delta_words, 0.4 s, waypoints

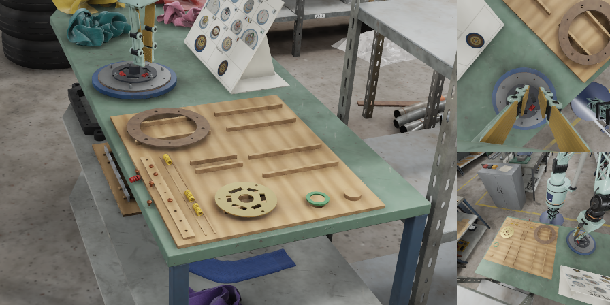R -208 806 1938, 1 100 1, -54 1 -84, 28. Base. Camera 919, 2 50 87, 100 -4 0

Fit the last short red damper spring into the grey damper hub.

R right 8 down 2 near 150 cw 6 tipleft 1
